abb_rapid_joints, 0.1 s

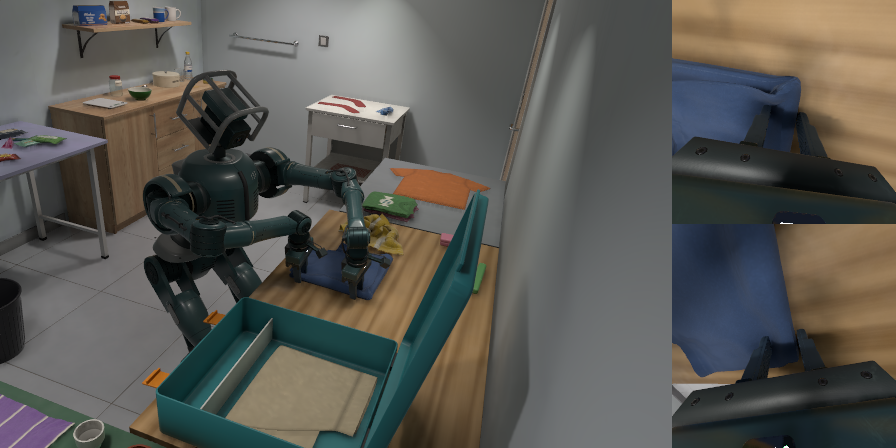R joints 99 18 -99 105 -79 70 68, 376 30 798, -6 20 -98, 29 -94 -21, 37. L joints 100 8 -109 61 -79 90 60, 557 84 798, -3 20 -98, 18 -96 -20, 37. Torso joints 227. Base. Camera 1218 -993 1646, -52 73 -45, 79 61 9
T_ROB_R: MoveAbsJ [98.6,18.0,-99.5,105.1,-79.4,70.1,67.8], vmax, fine, tool0;
T_ROB_R: g_MoveTo 36.6;
T_ROB_L: MoveAbsJ [99.7,8.2,-108.9,60.5,-78.9,89.9,60.1], vmax, fine, tool0;
T_ROB_L: g_MoveTo 36.5;
Set_torso [227.1];
Set_base [0.0,0.0,0.0];

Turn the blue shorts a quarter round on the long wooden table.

T_ROB_R: MoveAbsJ [98.5,17.7,-99.6,105.2,-79.8,69.8,68.3], vmax, fine, tool0;
T_ROB_R: g_MoveTo 33.8;
T_ROB_L: MoveAbsJ [99.6,8.5,-109.0,60.9,-79.0,89.7,60.1], vmax, fine, tool0;
T_ROB_L: g_MoveTo 33.8;
Set_base [0.0,0.2,0.0];
